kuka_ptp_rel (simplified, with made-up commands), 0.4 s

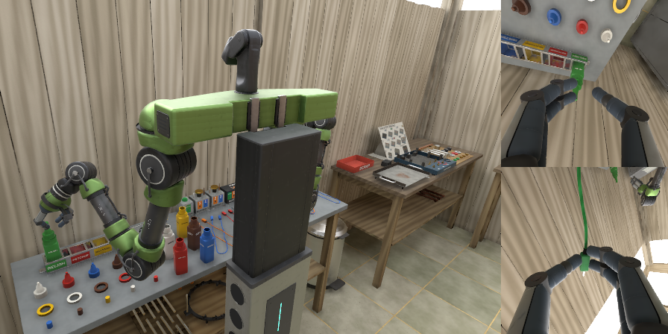R joints 79 27 140 82 -106 -97, 341 -421 535, 67 72 -16, -68 69 26, 6, tips 0 -11 143, 12 11 146, -12 12 146. L joints 24 12 131 -36 -104 -115, 481 459 272, 42 12 -90, -20 98 4, 22, tips 0 20 145, 12 -19 147, -12 -19 147. Torso joints 698. Base. Camera -655 574 902, 70 -61 -38, -64 -76 5

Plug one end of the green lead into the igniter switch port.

R: PTP_REL {A1 -9.86, A2 -12.60, A3 1.71, A4 -2.59, A5 -1.38, A6 -8.35}
R: GRIP(0.0)
L: GRIP(22.2)
